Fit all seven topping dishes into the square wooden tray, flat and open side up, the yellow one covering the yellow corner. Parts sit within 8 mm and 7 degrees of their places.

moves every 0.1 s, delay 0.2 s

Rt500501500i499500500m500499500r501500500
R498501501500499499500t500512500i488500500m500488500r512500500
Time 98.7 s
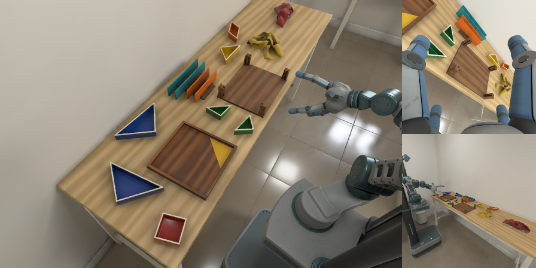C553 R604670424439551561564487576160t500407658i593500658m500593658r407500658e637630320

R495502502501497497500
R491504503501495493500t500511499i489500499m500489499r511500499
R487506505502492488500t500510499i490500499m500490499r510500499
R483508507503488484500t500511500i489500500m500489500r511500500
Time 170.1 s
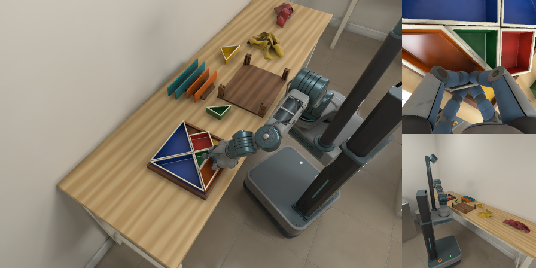C553 R524728387475591533554485583005t500488656i513500657m500512657r487500656e590640402

Rm501468476
Rm501468476
Rm501468476
Rt500514492i476500486m501474483r522500487
Rt500505497i492500496m500491495r508500496
Rt500499500i501500500m500501500r499500500
Rt500497500i503500500m500503500r497500500
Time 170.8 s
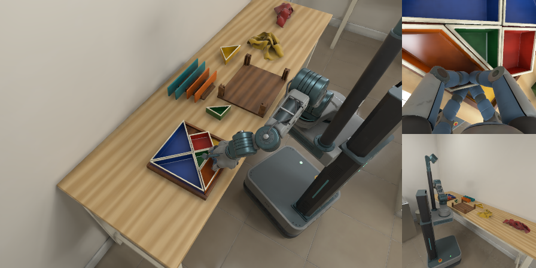C553 R524729387475591533554485583005t500488656i513500657m500512657r487500656e590640402

Rt500495500i505500500m500505500r495500500
Rt500494500i506500499m500507500r493500500
Rt500493501i506500500m500508500r493500501
Rt500496501i504500500m500504500r496500500
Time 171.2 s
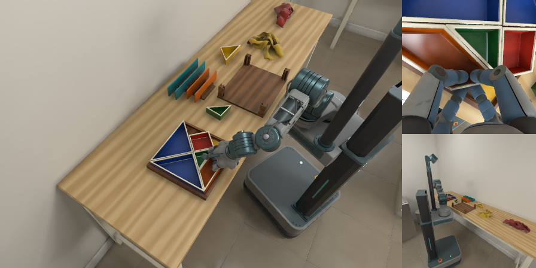C553 R524729387475591533554485583012t500484656i516500657m500515657r484500657e590640402

R500499500t500499501i501500501r499500501
R500494500
R500486500
R500473503500499499500
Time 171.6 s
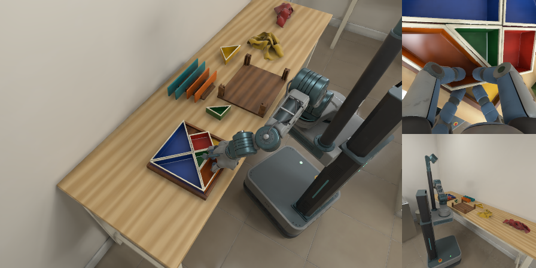C553 R524729387475591532554485583024t500478657i522500657m500522657r479500657e590640402

R501463509500497499500
R502463526498492497500
R503470544497486495500
R503481556498481494500
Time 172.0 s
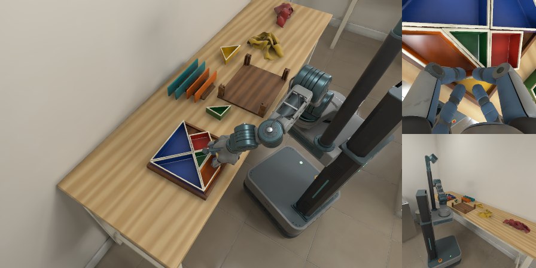C553 R524718388475591532552485584023t500479658i521500658m500521657r478500658e593637405

R504490559499478495500
R505496559500476495500
R505498561501475495500
R505499560503473495500
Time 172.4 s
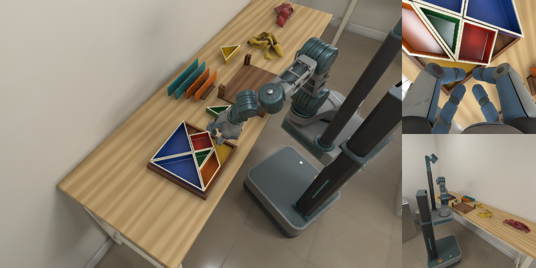C553 R525710409474594523527485595023t500479658i521500658m500521657r478500658e599626427

R505500559504472496500
R504500558505472496500
R504499558506472496500
R504500556508472496500
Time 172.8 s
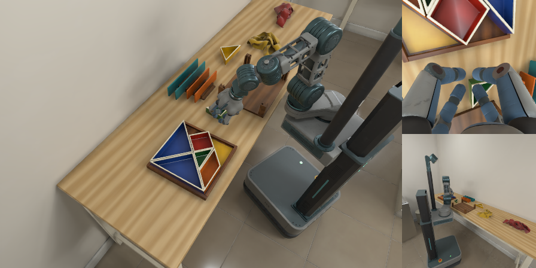C553 R527709434473595516488480597023t500479658i521500658m500521657r478500658e607622448

R504500555509472496500
R504500554509472496500
R504499553509472495500
R504499552510472495500
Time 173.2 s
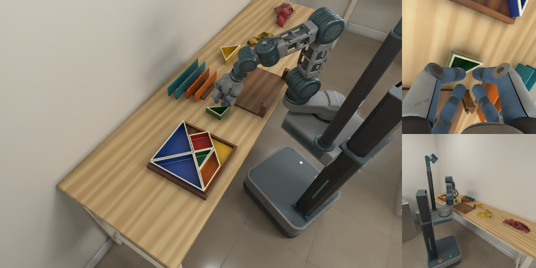C553 R529709458472595515449472581023t500479658i521500658m500521657r478500658e613622461

R504500551510472494500
R504500551511473493500
R503500551511473493500
R503500551510473493500
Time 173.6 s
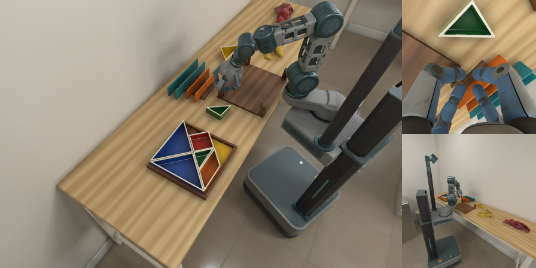C553 R530709480472595516419468549023t500479658i521500658m500521657r478500658e615622471

R503499552510473492500
R504499552510474491500
R504500552510474490500
R504500553509473489500
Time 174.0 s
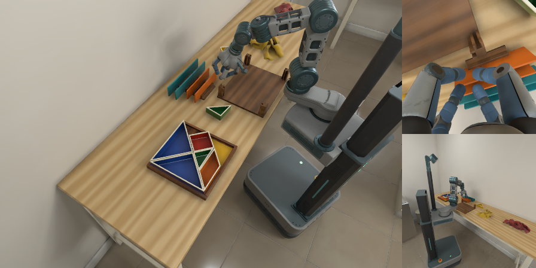C553 R532709502475595520404473509023t500479658i521500658m500521657r478500658e614622479

R504500554508473488500
R503500556507474488500
R503500557507475487500
R504500558506475486500
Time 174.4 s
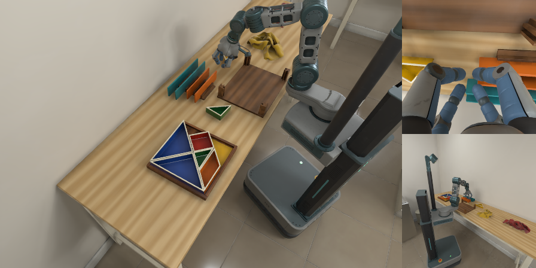C553 R534709525482596523405490469023t500479658i521500658m500521657r478500658e609623488

R503501558504475486500
R503504558502477486500
R504508557502479486500
R503515549501483488500
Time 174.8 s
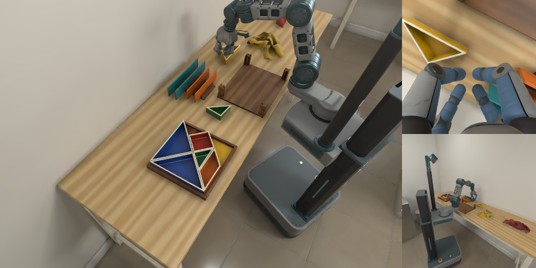C553 R535709550492596526423511437023t500479658i521500658m500521657r478500658e600628499

R502520538500487491500
R501519523500493495500
R500515509501497498500
R499508501
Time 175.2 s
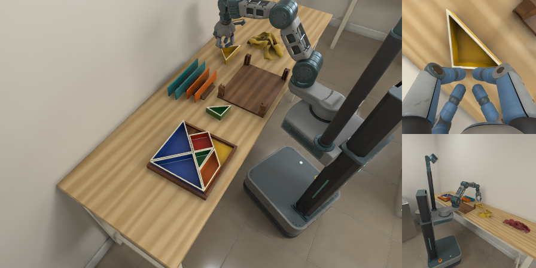C553 R537715570503597525444522420023t500479658i521500658m500521657r478500658e589639511

hold
R500500500
hold
R500500500
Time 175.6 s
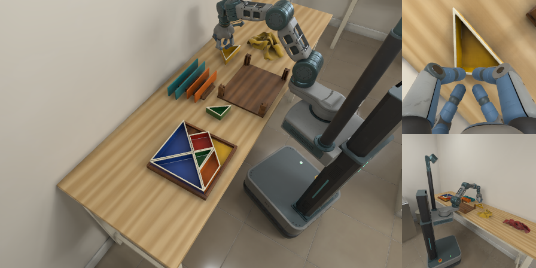C553 R537719573504597526447524419023t500479658i521500658m500521657r478500658e587641513

R500504500
R500508500
R500514499
R500519500500500501500
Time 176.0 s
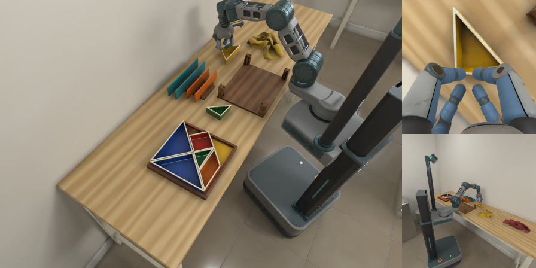C553 R537720573504597526447524419023t500479658i521500658m500521657r478500658e587641513

R500519500
R501516501
R500512500
R500508500
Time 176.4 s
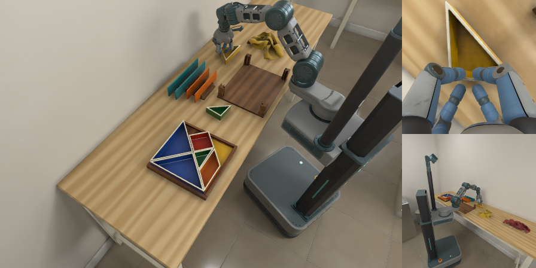C553 R537727573504597526447523419023t500479658i521500658m500521657r478500658e587642514

R500504500
hold
hold
hold
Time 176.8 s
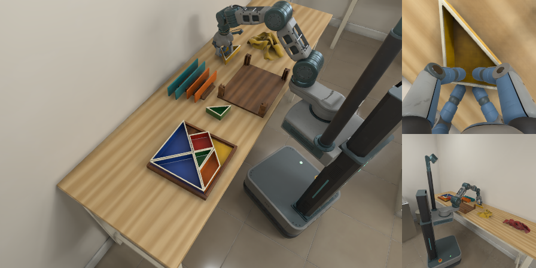C553 R537730573503597526447523419023t500479658i521500658m500521657r478500658e587643515

Rt500505500i494500500m500496501r506500500
hold
Rt500505500i494500499m500496500r506500499
Rt500505500i494500500m500494500r506500500
Rt500505500i494500500m500494500r506500500
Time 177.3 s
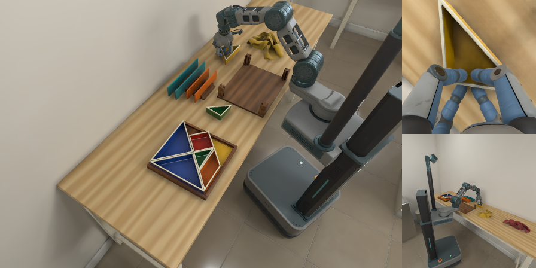C553 R537730573503597526447523419016t500483658i517500658m500519658r483500658e587643515

Rt500501500i499500500r501500500
Rt500508495i487500492m500488493r513500492
Rt500517489i475500483m500476484r525500483
Rt500523485i467500475m500468476r533500476
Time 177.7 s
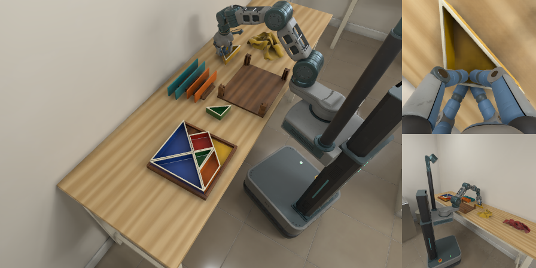C553 R537730573503597526447523419011t500485659i515500659m500515659r485500659e587643515

Rt500521487i468500477
R500496500m500470478r531500478
R500490500i469500478m500471479
R500478498
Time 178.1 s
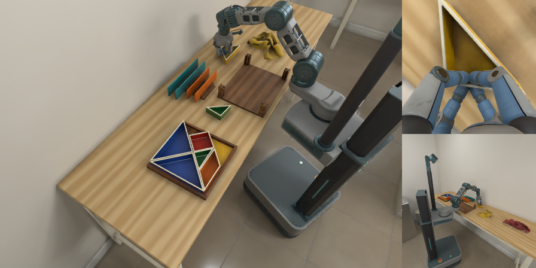C553 R537731573503597526447523419006t500488656i512500657m500513657r488500657e587643515

R501464496
R502455486
R504454472
R505462457500501499500
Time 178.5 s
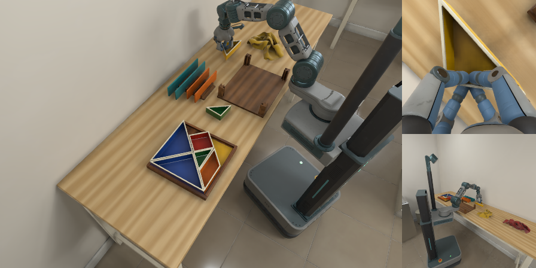C553 R537719572503597526447523419006t500488656i512500657m500513657r488500657e588641513

R507474447500502499500
R508485441500503499500
R509493439500505499500
R508498438499506499500
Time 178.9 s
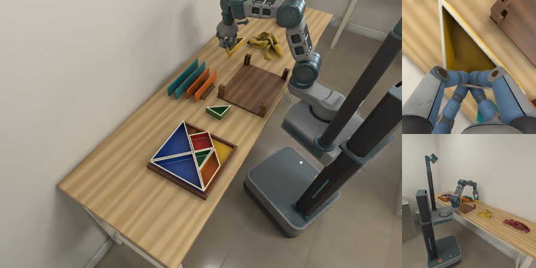C553 R539705553503597526445523420006t500488656i512500657m500513657r488500657e594632501

R507500438499508499500
R506501438499510499500
R506501437500512499500
R505500438500515499500
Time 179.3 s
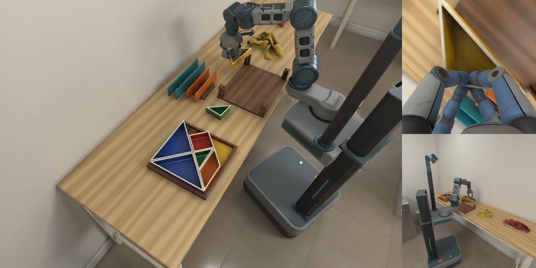C553 R543704528506597525438523425006t500488656i512500657m500513657r488500657e602626489

R504500438499518499500
R503500438499521499500
R501500439500525499500
R500500440500528499500
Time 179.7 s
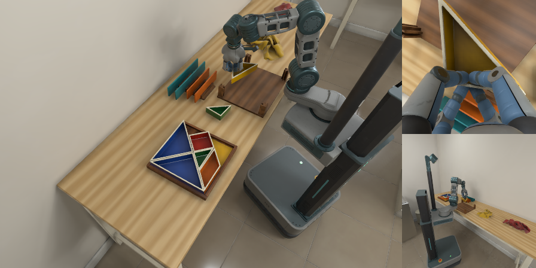C553 R545704502511597523422523442006t500488656i512500657m500513657r488500657e603624478

R498500444499529499500
R497500448499530500500
R497500452499531500500
R496500455499531500500e493501476
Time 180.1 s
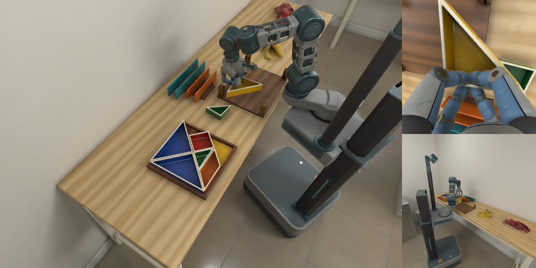C553 R545704477520597517406523477006t500488656i512500657m500513657r488500657e599624467

R495499458499531500500e494501473
R494499459499531500500
R493499461499531500500t500520488i469499478r530499479
R493499462499531500500i469499478r530499479
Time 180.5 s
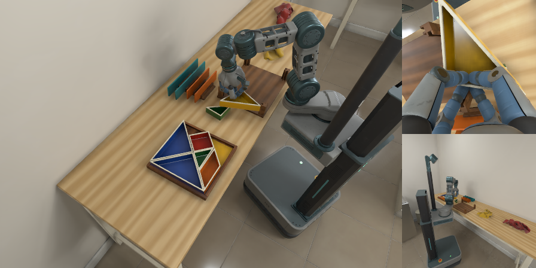C553 R543704457525597506405523521006t500488656i512500657m500513657r488500657e597625457

R493500462499531500500i469499478r530499479
R493500462499530500500i469499478r530499479
R493501464499529500500i469499478r530499479
R493504465499529500500i469499478r530499479
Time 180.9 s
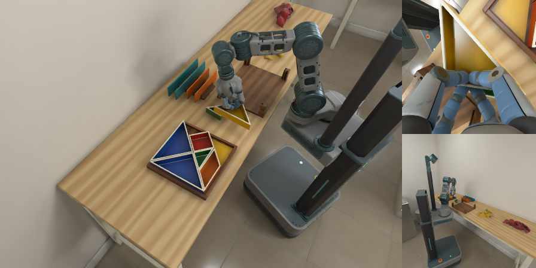C553 R540704440525597495424523560006t500488656i512500657m500513657r488500657e594626444

R493507462499529500500i469499478r530499479
R493511458499528500500i469499478r530499479
R493517461499524501500i469499478r530499479
R493520471499518501500i469499478r530498479
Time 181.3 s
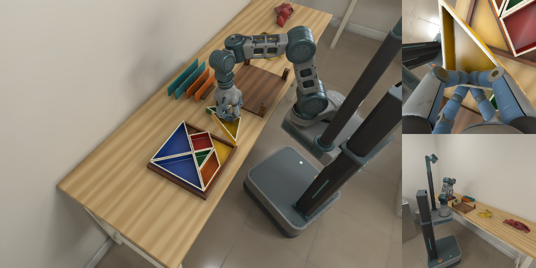C553 R537706424521597486455523586006t500488656i512500657m500513657r488500657e589630443

R496519484499510501500i469498478r530498479
R498514494499504501500t500519488i469498478r530498479
Ri469498477r530498478
R500501500i469498477r530498478
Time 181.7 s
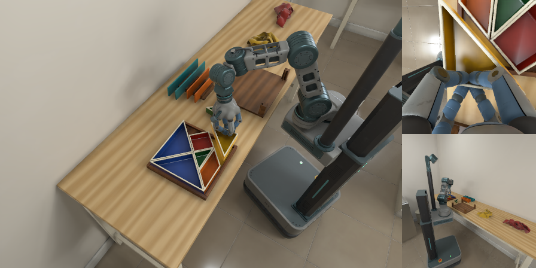C553 R535714413517597481475523594006t500488656i512500657m500513657r488500657e589630437

Ri469498477r530498478
Ri469498477r530498478
R500501500i469498477r530498478
R501505499i469498477r530498478
R501509498499500500500i469498477r530498478
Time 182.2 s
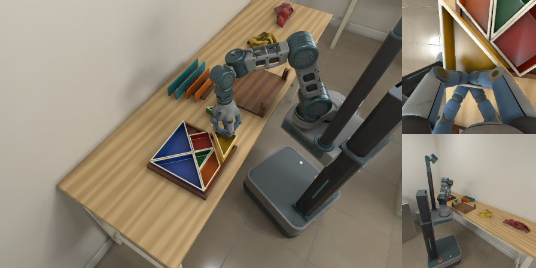C553 R534715413517597480475523594006t500488656i512500657m500513657r488500656e589630436

R500511499i469498477r530498478
R499512501i469498477r530498478
R499511500500500501500i469498477r530498478
R497509499i469498477r530498478
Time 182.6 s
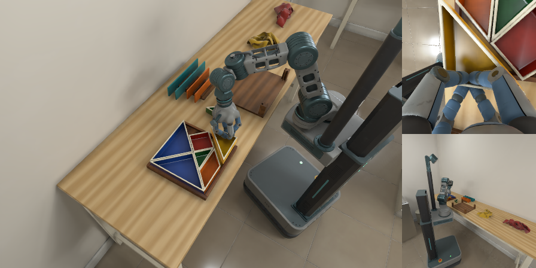C553 R535718413517596480475524594006t500488656i512500657m500513657r488500656e588631436

R497508499i469498477m500470478r530498478
R497507500i469498477r530498478
R498506500i469498477r530498478
R499505500i469498477r530498479
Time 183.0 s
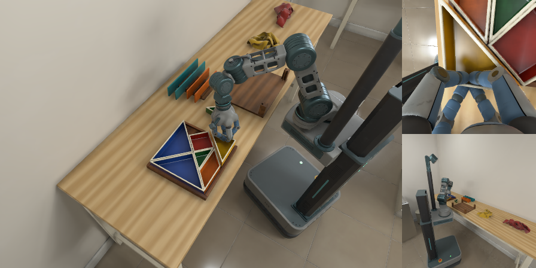C553 R533723412516597480475524594006t500488656i512500657m500513657r488500656e587632435

R500506500i469498477r530498478
R500507500i469498477r530498478
R501506500i469498477r530498479
R501504500i469498477r530498479
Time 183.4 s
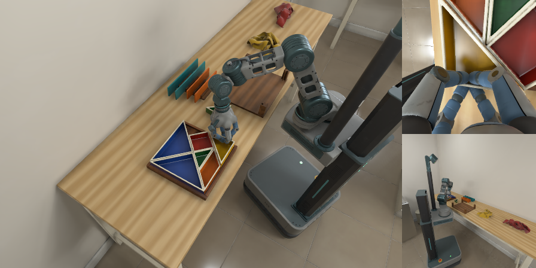C553 R533726412516597480475524594006t500488656i512500657m500513656r488500656e586633435

R501503500i469498477r530498479
R500502500i469498477r530498479
Ri469498477r530497479
Ri469497477r530497479
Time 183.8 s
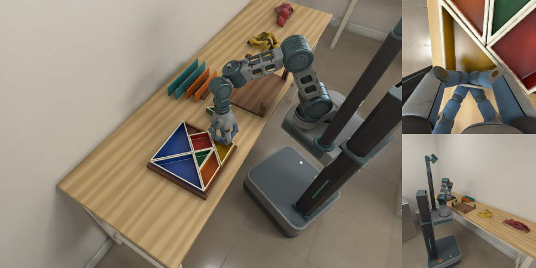C553 R533728412516597480475524594006t500488656i512500657m500513656r488500656e585633435

Ri469497477r530497479
Ri469497477r530497479
Rt500512494i480498488m500481489r519498489
Rt500502499i496500498m500497498r503500498
Rt500498500i502500500m500502500r498500500
Rt500496500i504500500m500503500r496500500
Rt500494500i507500500m500505500r494500500
Rt500493500i507500500m500507500r493500500
Ri506500500
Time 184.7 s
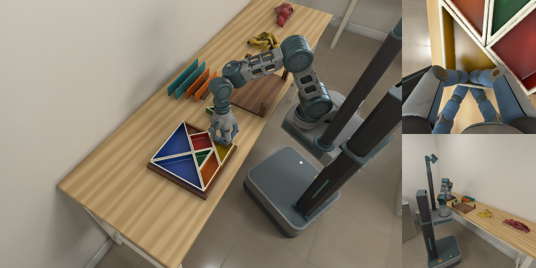C553 R533728412516597480475524594011t500485657i515500657m500515657r485500657e585633435

Rt500498500i503500500m500503500r497500500
R500498500t500500501m500501501
R500492500m500501501
R500482502500500501500i499500500
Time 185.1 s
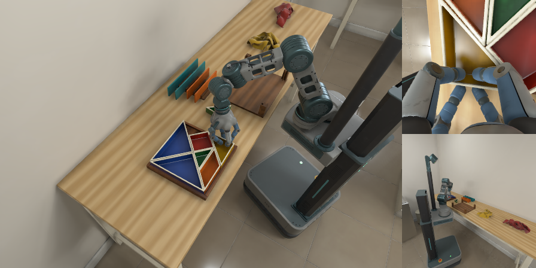C553 R533728412516597480475524594024t500478657i522500657m500521657r479500657e585633435

R500470508500499504500e516491501
R498466519499496510500
R497473535500491517500m500499500
R496483550502486522500r500500501
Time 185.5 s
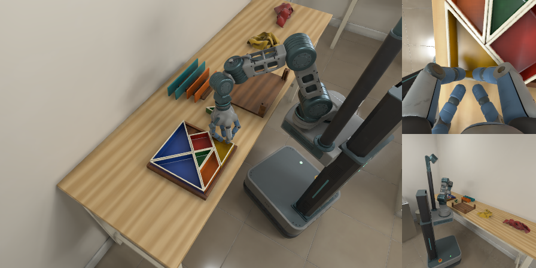C553 R533721414514597480474523594024t500479658i521500657m500522658r478500657e589631435

R495492558504481521500
R494497559505479518500
R492501561505478514500
R493504559505479511500
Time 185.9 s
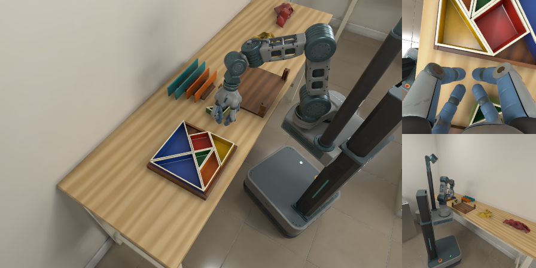C553 R531713432490598481451511587023t500479658i521500657m500521658r478500658e603624440

R494509552504483507500
R495512541503488504500
R496513525502493502500
R498511511501497501500
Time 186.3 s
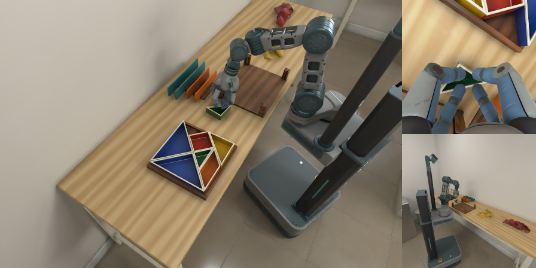C553 R527715457478596483428496569023t500479658i521500657m500521658r478500658e604624449

R500506503
hold
R500500500500500500500
hold
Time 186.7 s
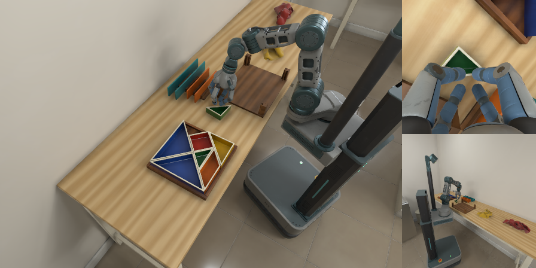C553 R526719463478596483423494564023t500479658i521500657m500521658r478500658e600624454

R500501500
R500504500
R500509500
R500515499
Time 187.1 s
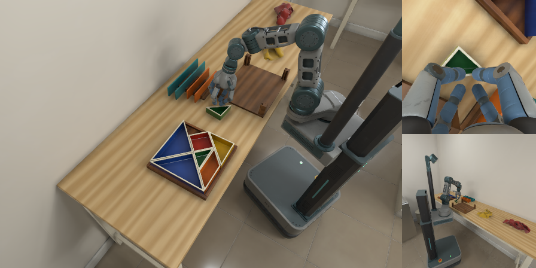C553 R526719463478596483423494564023t500479658i521500657m500521658r478500658e600624454

R500519499e492504498
R500518500
R501514499
R501510501
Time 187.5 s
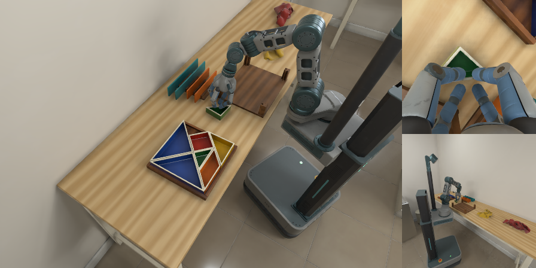C553 R526725463478596482423494564023t500479658i521500657m500521658r478500658e597626454

R500506500
R500503500
hold
hold
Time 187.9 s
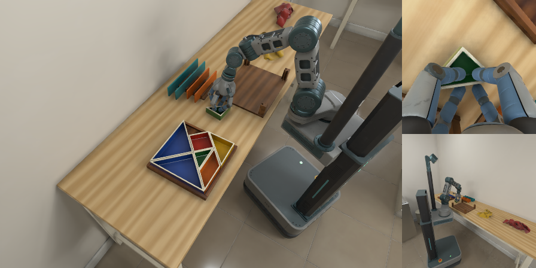C553 R526730463478596483423494564023t500479658i521500657m500521658r478500658e595627454

hold
Rt500506500i496500501m500495500r506500500
hold
Rt500506500i495500500m500495500r506500500
Rt500506500i494500500m500495500r506500500
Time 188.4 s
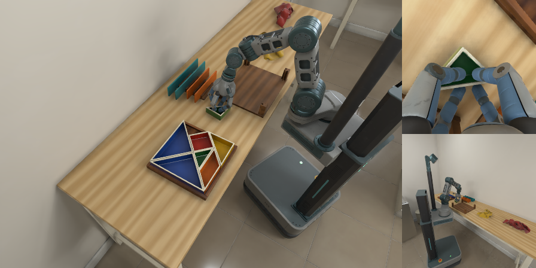C553 R526730463478596483423494564021t500480658i520500657m500520658r479500658e595627454

Rt500502500i494500500m500495500r502500500
Rt500502499i498500499m500499499r503500499
Rt500508495i488500493m500488493r514500492
Rt500517490i477500485m500477485r526500484
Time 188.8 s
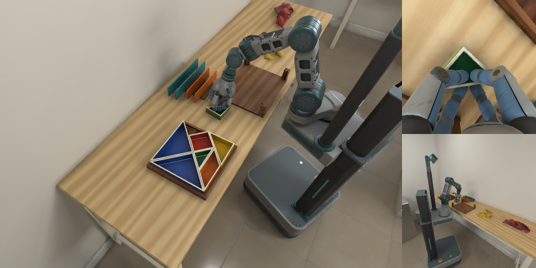C553 R526730463478596483423494564011t500486659i516500659m500515658r484500659e595627454

Rt500523485i467500476m500467477r535500475
Rt500522486i469500478m500469478r533500477
R500497500t500521487i470500479
R500492500m500470479
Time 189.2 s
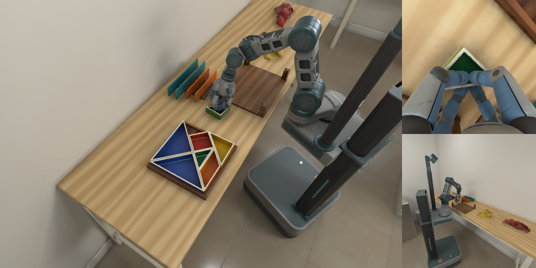C553 R526730463478596483423494564006t500488657i513500657m500513656r486500657e595627454

R500484499
R498473498500501500500
R494467493500503500500
R486467484500508500500
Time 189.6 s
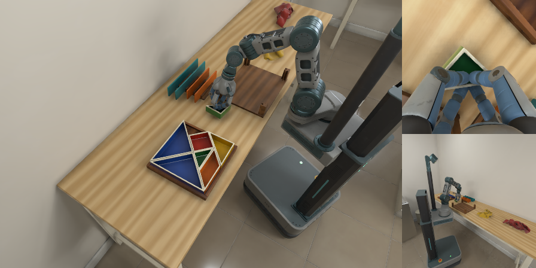C553 R526727463478596483423494564006t500488656i513500656m500513656r487500657e597626454

R479474475500513500500
R477484473500516500500
R478492474500517500500
R479496476500518500500
